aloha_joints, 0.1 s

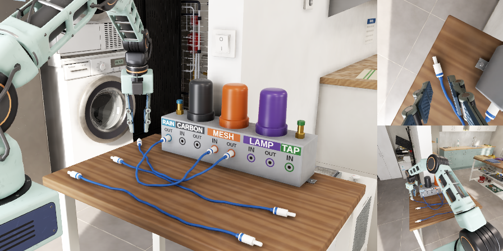R joints -7 55 23 67 -19 51 -12, 659 244 838, 13 13 -98, 67 -74 0, 32. Torso joints 299. Base. Camera -241 -600 1209, 78 56 -29, 58 -81 0
[-0.120, 0.963, 0.405, 1.178, -0.327, 0.893, -0.218, 0.23, 0.299, 0.000, 0.000, 0.000]

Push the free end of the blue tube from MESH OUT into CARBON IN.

[-0.142, 1.014, 0.413, 1.096, -0.334, 0.918, -0.254, 0.23, 0.299, 0.000, 0.000, 0.000]
